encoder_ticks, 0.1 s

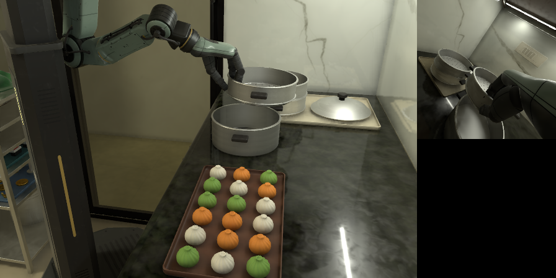R joints 62 -21 136 35 -73 -40, 360 -231 987, 28 -10 -96, 90 -32 29, 0, tips 20 46 149, 28 65 151, 5 63 148, -16 67 146. Torso joints 740. Base. Camera -247 -1131 1336, 46 77 -44, 86 -52 0
2754,1806,3599,2444,1216,1598,0,20,46,149,28,65,151,5,63,148,-16,67,146,740,0,0,2048

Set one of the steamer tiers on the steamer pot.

2855,1780,3604,2499,1179,1518,0,23,75,136,26,48,143,5,59,146,-15,62,144,740,0,0,2048
